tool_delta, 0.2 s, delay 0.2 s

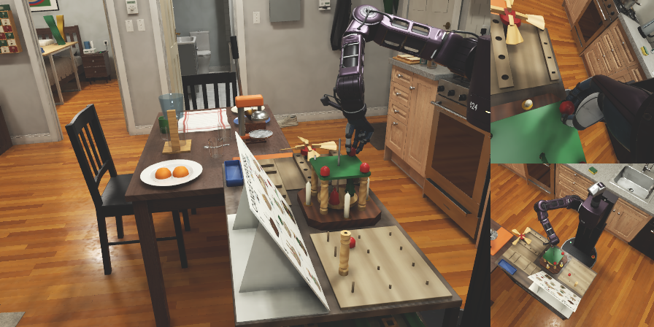R 293 450 1081, -20 96 -18, 71 27 65, 23, tips 12 22 104, 20 58 105, 5 57 106, -8 36 47, -18 35 42. Base. Camera 617, -2 40 91, 100 5 0

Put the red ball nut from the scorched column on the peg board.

R500500501500528603511t501494500i500504500m500506500r500498505l500499504 B500500500
